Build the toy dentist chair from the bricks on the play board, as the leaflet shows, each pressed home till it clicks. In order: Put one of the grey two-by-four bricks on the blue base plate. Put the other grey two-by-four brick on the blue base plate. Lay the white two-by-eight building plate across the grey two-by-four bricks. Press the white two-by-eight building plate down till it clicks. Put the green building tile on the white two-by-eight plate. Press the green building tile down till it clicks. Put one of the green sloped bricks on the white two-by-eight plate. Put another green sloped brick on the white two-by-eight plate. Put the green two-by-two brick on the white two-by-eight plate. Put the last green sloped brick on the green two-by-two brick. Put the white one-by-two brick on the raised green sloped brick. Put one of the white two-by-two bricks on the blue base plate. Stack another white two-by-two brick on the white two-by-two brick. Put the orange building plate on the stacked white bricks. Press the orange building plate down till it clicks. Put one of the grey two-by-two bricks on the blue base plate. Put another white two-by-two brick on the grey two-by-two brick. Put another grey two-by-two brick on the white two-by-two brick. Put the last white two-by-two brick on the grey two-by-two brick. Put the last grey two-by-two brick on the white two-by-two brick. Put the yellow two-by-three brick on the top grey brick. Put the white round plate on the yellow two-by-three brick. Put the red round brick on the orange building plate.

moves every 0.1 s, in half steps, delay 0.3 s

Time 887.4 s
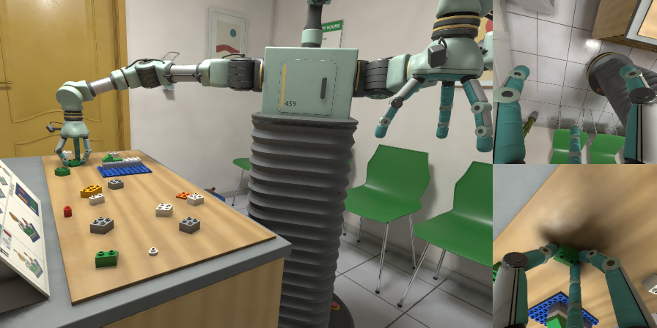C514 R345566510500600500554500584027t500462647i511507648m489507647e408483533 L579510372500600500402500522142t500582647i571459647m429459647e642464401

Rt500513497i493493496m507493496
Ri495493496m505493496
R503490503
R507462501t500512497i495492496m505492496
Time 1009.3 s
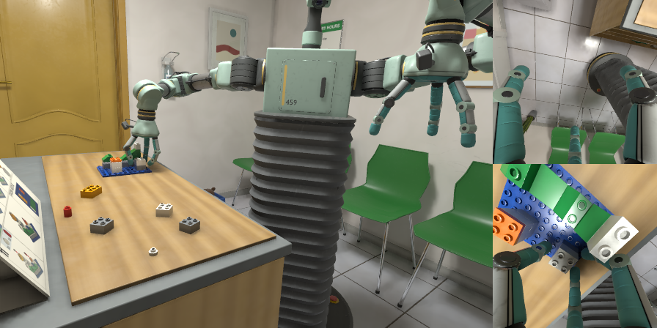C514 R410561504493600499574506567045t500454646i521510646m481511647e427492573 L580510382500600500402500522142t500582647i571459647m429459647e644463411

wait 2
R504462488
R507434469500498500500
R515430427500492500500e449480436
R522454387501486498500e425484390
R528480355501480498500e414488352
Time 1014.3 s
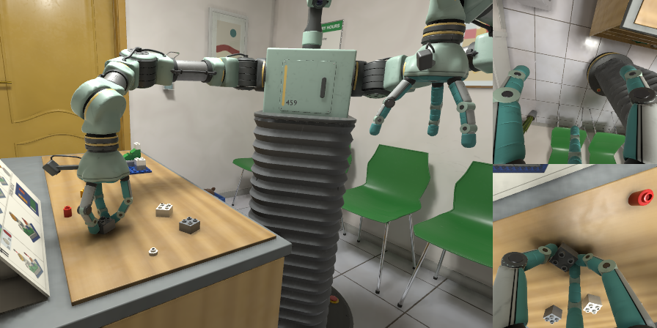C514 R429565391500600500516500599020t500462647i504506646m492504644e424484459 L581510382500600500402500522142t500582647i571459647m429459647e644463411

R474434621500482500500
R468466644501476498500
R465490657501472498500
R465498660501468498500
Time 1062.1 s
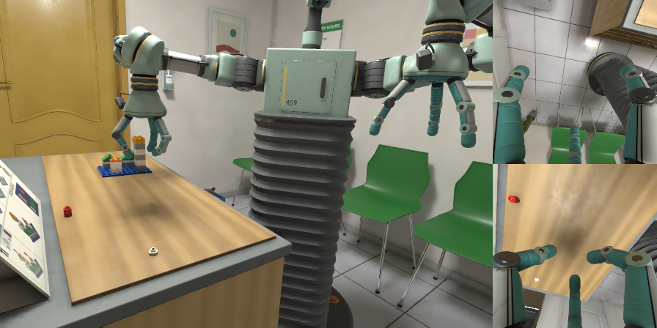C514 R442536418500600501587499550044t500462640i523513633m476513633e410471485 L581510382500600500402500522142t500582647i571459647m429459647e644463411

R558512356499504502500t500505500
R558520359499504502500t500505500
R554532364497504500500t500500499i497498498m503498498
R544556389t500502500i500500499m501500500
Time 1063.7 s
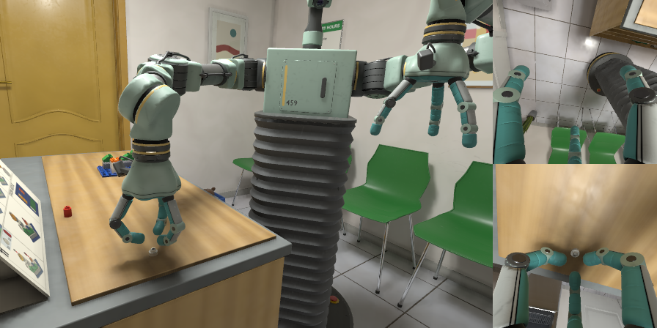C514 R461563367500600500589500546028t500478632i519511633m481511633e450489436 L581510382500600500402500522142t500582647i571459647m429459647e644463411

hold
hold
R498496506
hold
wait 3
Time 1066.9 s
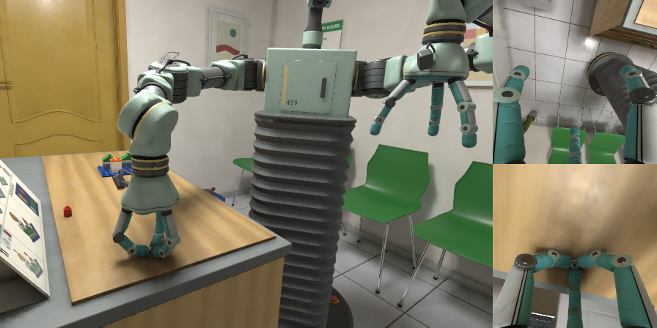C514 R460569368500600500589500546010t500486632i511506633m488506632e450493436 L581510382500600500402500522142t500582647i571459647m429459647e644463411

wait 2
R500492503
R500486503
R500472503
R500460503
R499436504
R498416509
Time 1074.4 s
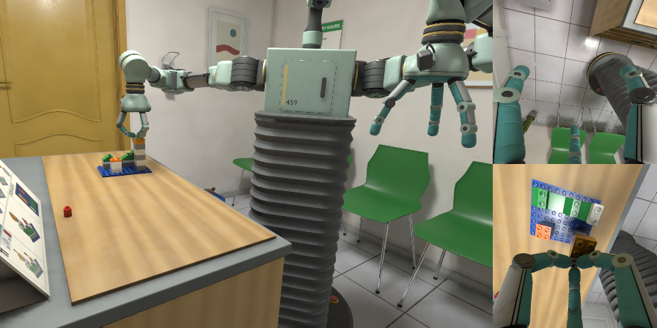C514 R407539497501600502594499533010t500486632i511506632m489506632e421490565 L581510382500600500402500522142t500582647i571459647m429459647e644463411

hold
Rt500502498i497498498m502498499
Rt500501500i499499500m501499500
Rt500499500i501500500m499500500
Rt500498500i502501500m498501500
Rt500496500i503502500m496502500
R502498501t500495500i505503500m495503500
Rt500495500i507504500m495504500
Rt500497500i507505500
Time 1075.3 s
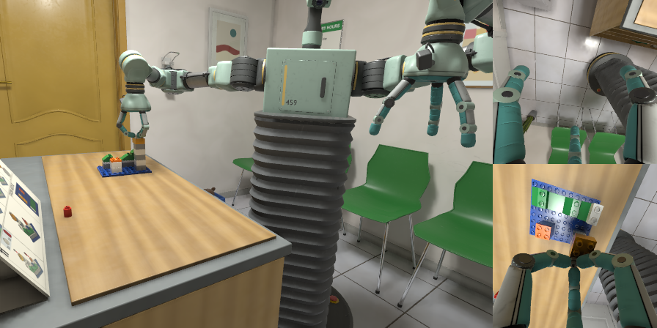C514 R407539497501600502594498533011t500485632i511506632m488506632e421490565 L580510382500600500402500522142t500582647i571459647m429459647e644463411

Ri506505501
Ri504504501
hold
Ri502501502
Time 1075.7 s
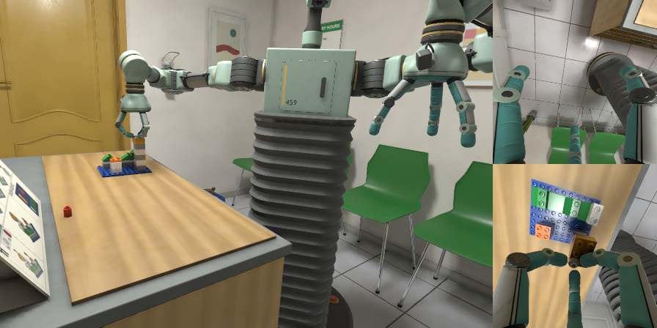C514 R407539497501600502594498533023t500479632i517509631m483509632e421490565 L580510382500600500402500522142t500582647i571459647m429459647e644463411

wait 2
R500480474t500499501m499501501
R498468442
R496472397499498502500i500500501m499501500
R498492367499496502500i499499500e440478374
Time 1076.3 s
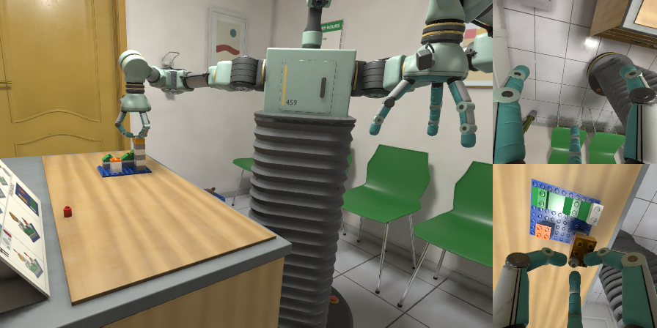C514 R407539497501600502594498533027t500479632i520512632m482510632e421489565 L581510382500600500402500522142t500582647i571459647m429459647e644463411

R497510348499494502500i498499499e442474355
R495514344499492502500
R495516344499492502500
R495516344497492500500
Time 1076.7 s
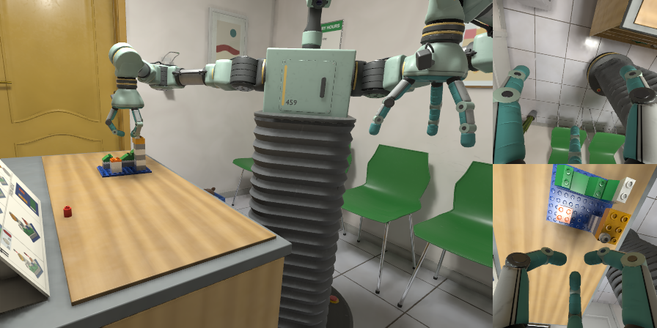C514 R406536479501600502594499534029t500478633i520512634m481511632e413486551 L580510382500600500402500522142t500582647i571459647m429459647e644463411

R495516344497492500500
R495516344497492500500
R495516344497492500500e513476338
R495518344497492500500
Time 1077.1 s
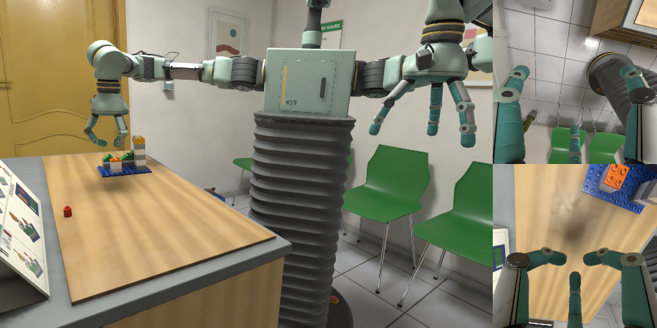C514 R404539452501600502592499539028t500478633i519511633m481511632e406480525 L580510382500600500402500522142t500582647i571459647m429459647e644463411

R495518344497494503500
R496522350497494503500
R499546375
R499570406497496500500
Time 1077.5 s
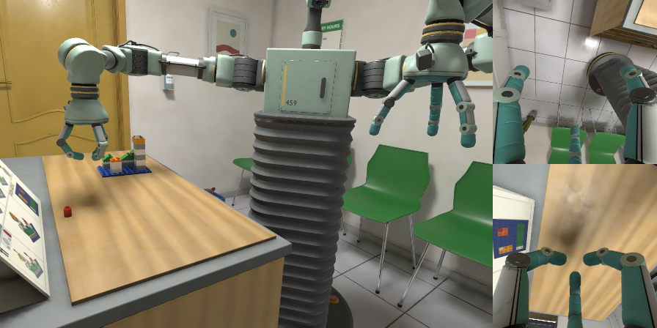C514 R403543424501600501590499543028t500478633i519511633m481511632e407475497 L580510382500600500402500522142t500582647i571459647m429459647e644463411

R499580448
R499572479
R498548499
R502528504
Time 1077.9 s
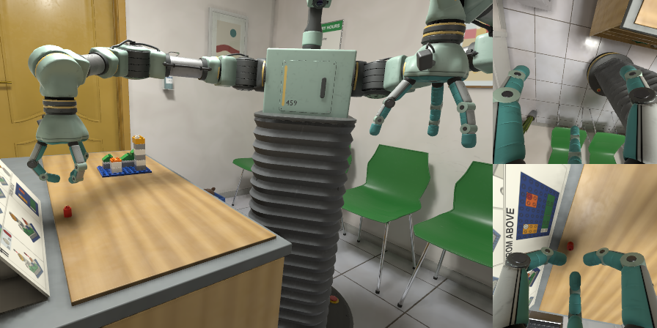C514 R402552403500600501589499545028t500478633i519511633m481511632e415478473 L581510382500600500402500522142t500582647i571459647m429459647e644463411

R502510504
R503504503
hold
hold
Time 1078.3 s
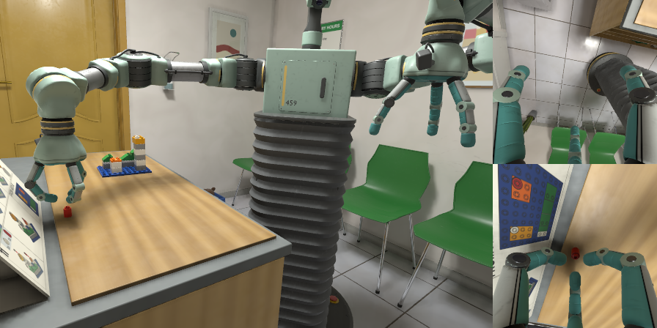C514 R402561401500600500589500546028t500478633i519511633m481511632e417484469 L580510383500600500402500522142t500582647i571459647m429459647e644463411

hold
hold
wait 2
R502496504
hold
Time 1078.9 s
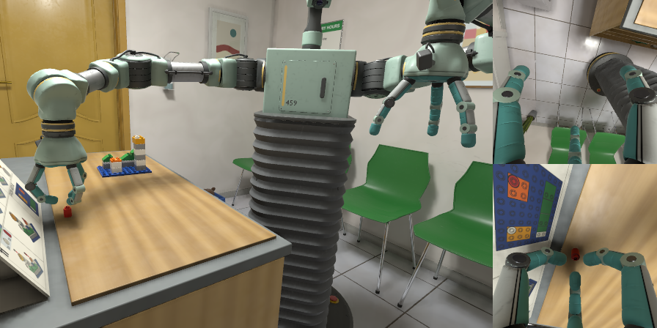C514 R402561401500600500589500546028t500478633i519511633m481511632e417485469 L581510382500600500402500522142t500582647i571459647m429459647e644463411

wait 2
R502502504
R502510504
R502522504
R502528504
R503528503
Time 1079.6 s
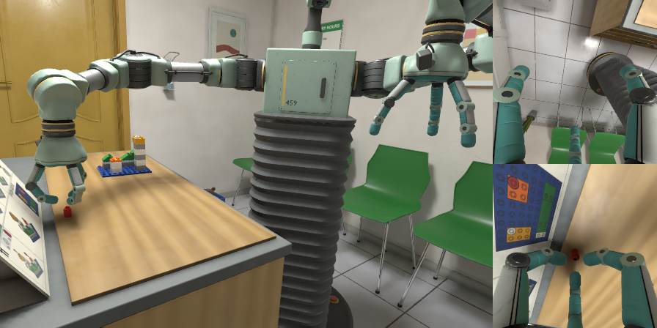C514 R402561402500600500589500546028t500478633i519511633m481511632e417485469 L581510382500600500402500522142t500582647i571459647m429459647e644463411

R503522503
R503512503
hold
hold
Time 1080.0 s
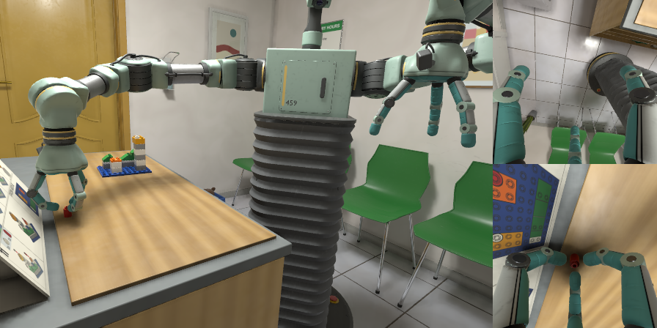C514 R402566402500600500589500546028t500478633i519511633m481511632e418488468 L580510382500600500402500522142t500582647i571459647m429459647e644463411

hold
Rt500505499i496497500m504497500
hold
Rt500505500i496497500
Rt500504500i495497500m504498500
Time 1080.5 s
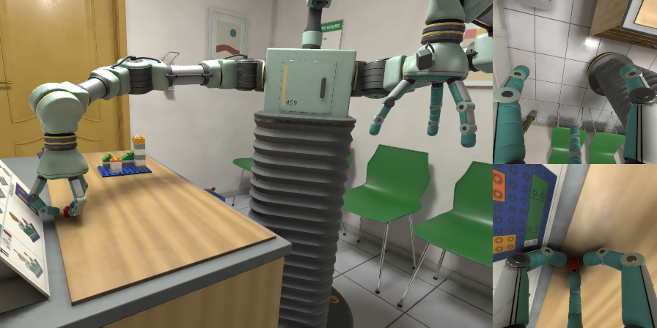C514 R402568402500600500589500546028t500478633i519511633m481511632e418489468 L581510382500600500402500522142t500582647i571459647m429459647e644463411

Rt500503500i495498500m504498500
Rt500504500i495498500m504498500
Rt500504500i495497500m502499500
Rt500500499i498499498m502499498
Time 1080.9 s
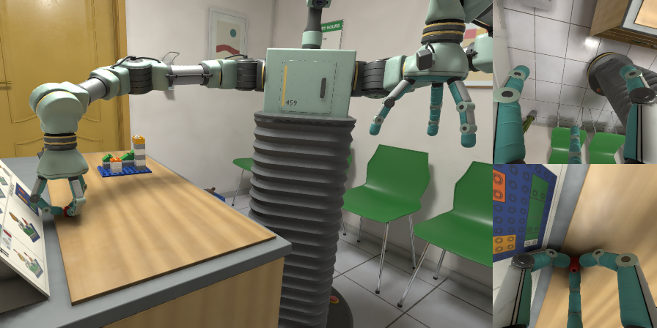C514 R402568402500600500589500546016t500484633i514508633m486508632e418489468 L581510382500600500402500522142t500582647i571459647m429459647e644463411

Rt500502498i496497496m505497496
Rt500501498i497498497m504498497
Rm503498498
Rt500501499
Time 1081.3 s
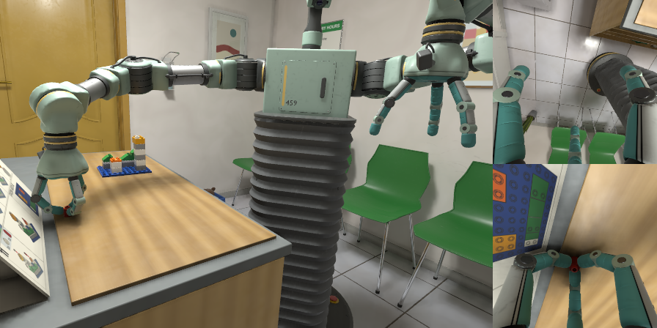C514 R402568402500600500589500546013t500485633i511507633m487508633e418489468 L581510382500600500402500522142t500582647i571459647m429459647e644463411

hold
Ri498499498
hold
hold
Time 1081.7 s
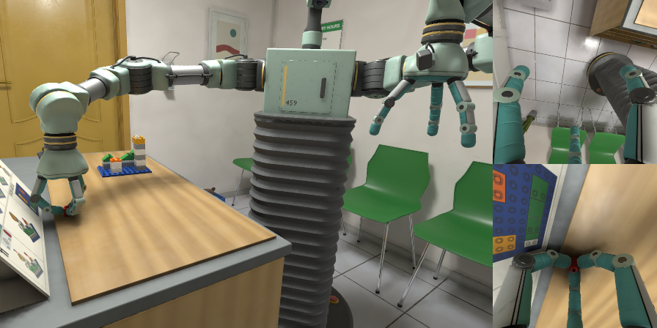C514 R402568402500600500589500546012t500485632i511506632m487507632e418489468 L581510382500600500402500522142t500582647i571459647m429459647e644463411

R502490501
R502482501
R502468501
R502456507
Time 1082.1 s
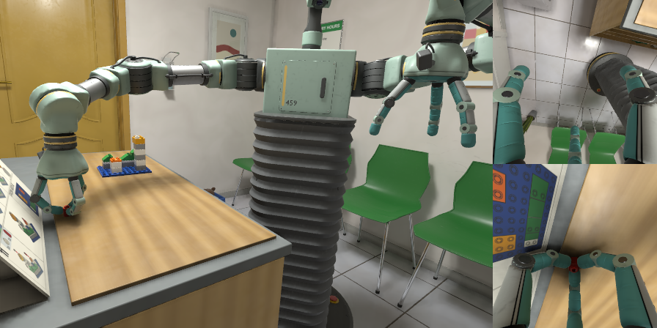C514 R402568402500600500589500546012t500485632i512506632m487507632e418489468 L581510382500600500402500522142t500582647i571459647m429459647e644463411

R500434518
R497418539
R490426582500502500500
R485450627500504500500
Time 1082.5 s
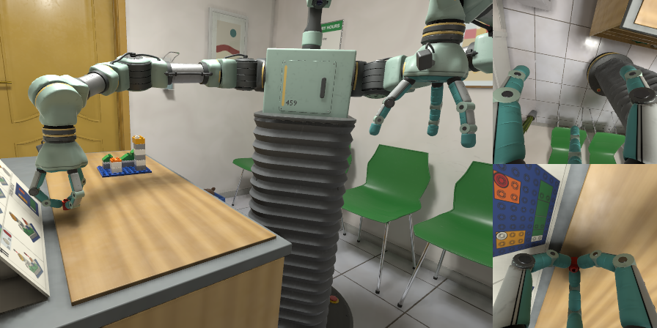C514 R402563402500600500589500546012t500485632i512506632m487507632e417487469 L580510382500600500402500522142t500582647i571459647m429459647e644463411

R479474659501508498500
R478484670501508498500t500502499i497499499
R476488669501510498500m504498497
R477490667501510498500t500503498i496498498
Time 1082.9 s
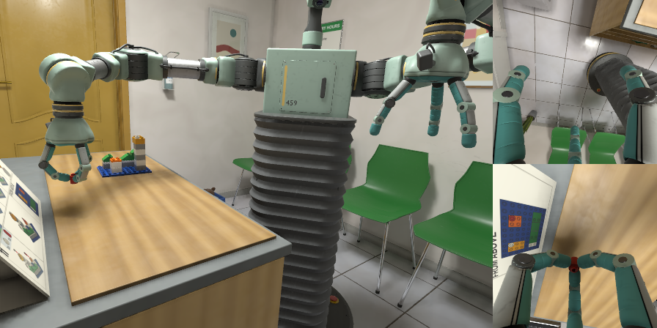C514 R400552417500600500590500544012t500485632i512506632m487507632e411480483 L581510382500600500402500522142t500582647i571459647m429459647e644463411

R479490666501510498500m504498498
R479490666501508498500
R478490663501508498500
R480492654501508498500t500502499i497499498m503498498e531518633
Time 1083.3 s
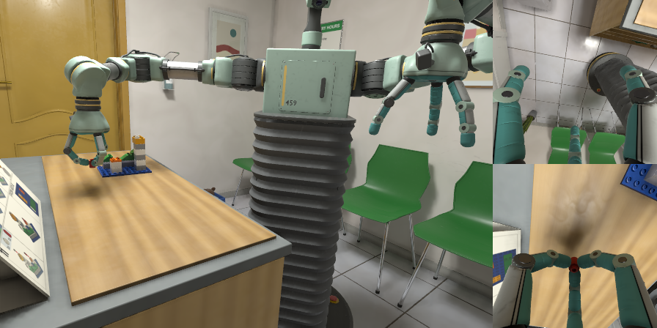C514 R395551446500600500592500539012t500485632i511506632m488507632e405480512 L580510383500600500402500522142t500582647i571459647m429459647e644463411

R485494630t500501500i498499499m503499499e531516608
R489496599e528518580
R494502567502502501500t500501499e519512549
R496506543m503498498
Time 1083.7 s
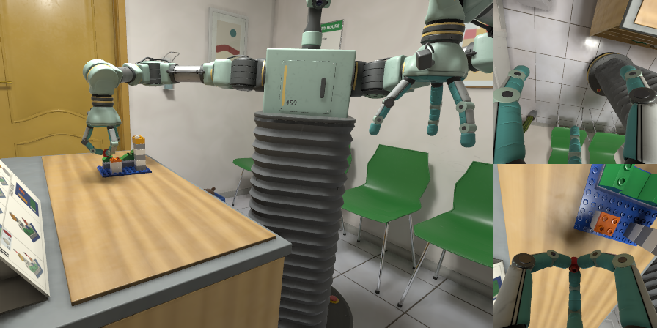C514 R391549474501600500594499534012t500485632i511506632m488507632e408483539 L580510383500600500402500522142t500582647i571459647m429459647e644463411

R498512524
R500512513
R502512504
R502510501
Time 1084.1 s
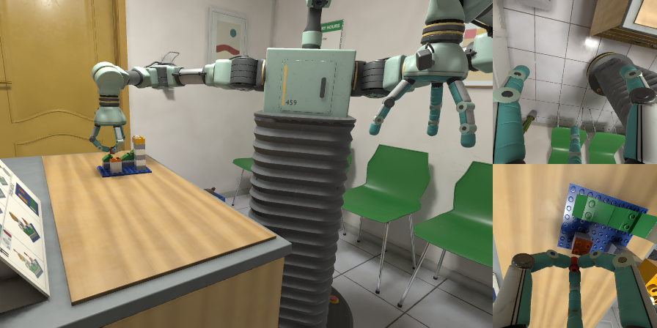C514 R390550485501600500594499533012t500485632i512506633m488507632e413485551 L580510382500600500402500522142t500582647i571459647m429459647e644463411

R502506501
R502502501
hold
hold
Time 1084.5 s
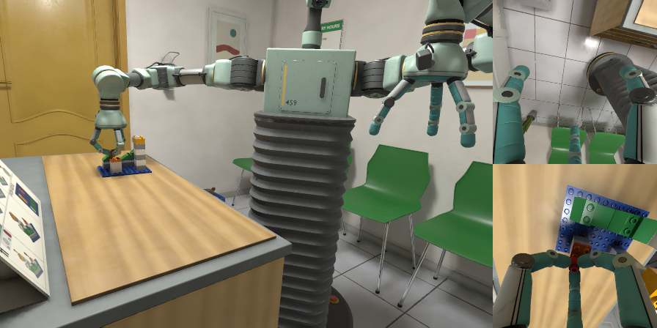C514 R390553486501600500594499533012t500485632i512506633m488507632e413486552 L580510382500600500402500522142t500582647i571459647m429459647e644463411

hold
hold
hold
R503498500
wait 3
R504498501503500500500
R506500502506500502500
hold
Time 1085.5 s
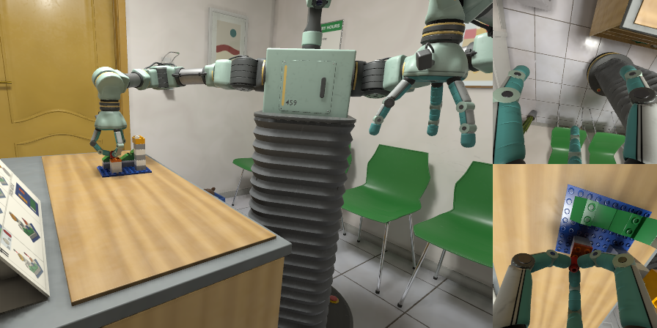C514 R390554486501600500594499533012t500485632i512506633m488507632e413486552 L580510382500600500402500522142t500582647i571459647m429459647e644463411

R504502501
R502502501
R502504501
hold
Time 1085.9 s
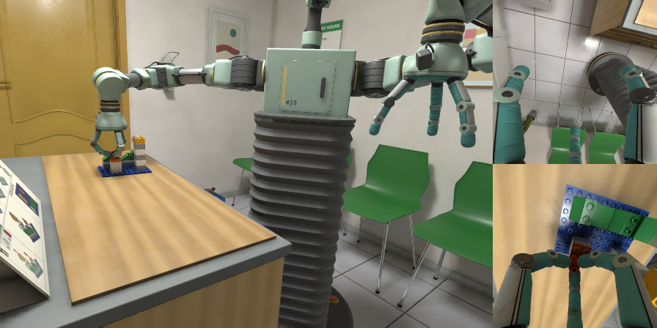C514 R390554486500600503594499533012t500485632i512506633m488507632e413485551 L580510382500600500402500522142t500582647i571459647m429459647e644463411

R503502503
Rm503498498
Ri497498498
Rt500502499m504498497
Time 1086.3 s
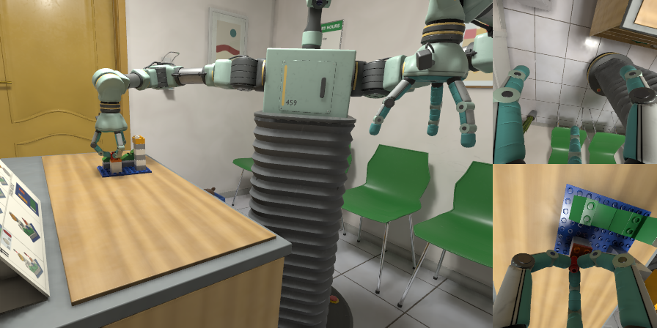C514 R390555486500600503594499533012t500485632i511506632m488507632e412485550 L581510382500600500402500522142t500582647i571459647m429459647e644463411

Rm504498498
Rt500502500
hold
hold
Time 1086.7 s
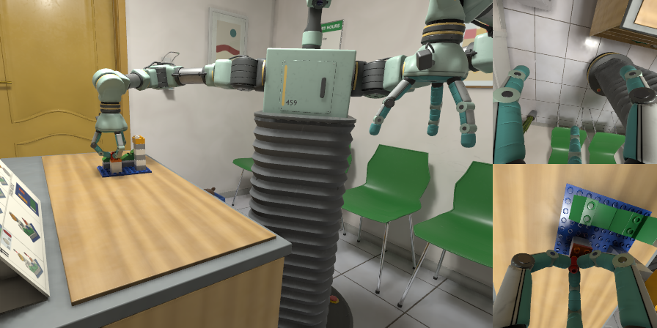C514 R390555486500600503594499533011t500485631i511506632m488506631e413485550 L580510382500600500402500522142t500582647i571459647m429459647e644463411

R500496503
R500492503
R500492503497500497500
R502494504494500498500
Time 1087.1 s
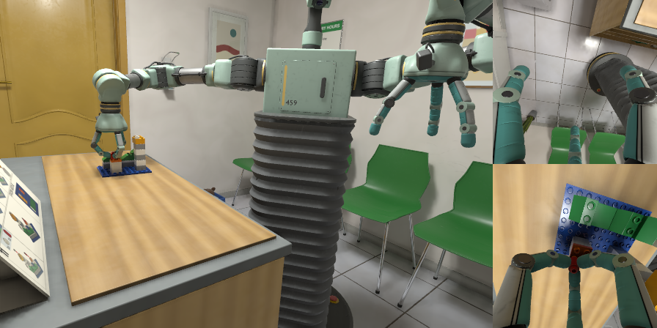C514 R390555486500600503594499533012t500485632i511506632m488506631e413485551 L580510382500600500402500522142t500582647i571459647m429459647e644463411

R502498504494500498500
R503502503
hold
R502502501
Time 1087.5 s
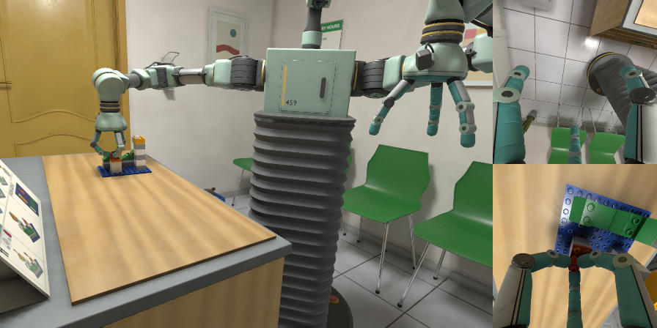C514 R390555486501600501594499533012t500485632i512506632m488506632e413485551 L580510382500600500402500522142t500582647i571459647m429459647e644463411

R502502501
hold
hold
R502496501
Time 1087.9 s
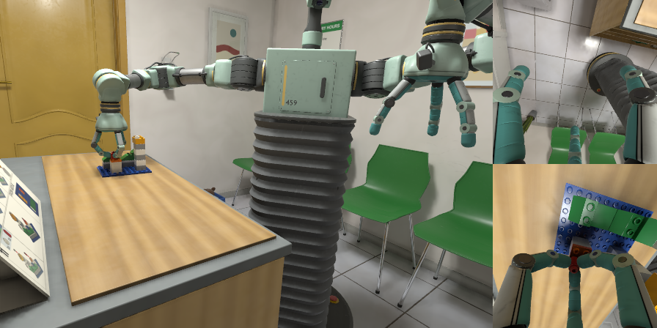C514 R390555486501600500594499533012t500485632i511506632m488507632e413486552 L581510382500600500402500522142t500582647i571459647m429459647e644463411

R502492501
hold
R502494501497500500500i497499499m502498498
R502498501i498500500m502498499
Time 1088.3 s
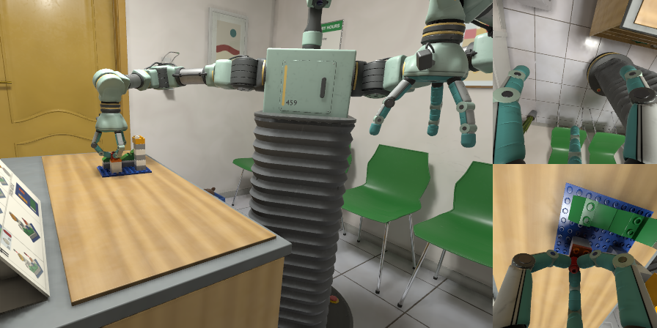C514 R390555486501600500594499533012t500485632i512506632m488507632e413486552 L581510382500600500402500522142t500582647i571459647m429459647e644463411

R502500501
Ri498499499
R502500501
R503500500m503498498
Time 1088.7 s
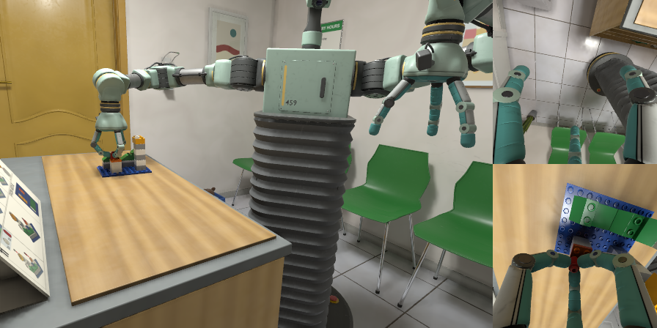C514 R390555486501600499594499533012t500485632i512506633m488506632e413486552 L580510382500600500402500522142t500582647i571459647m429459647e644463411

R504500501t500502498i497499498
R503500503i497498498
Rt500503498
hold
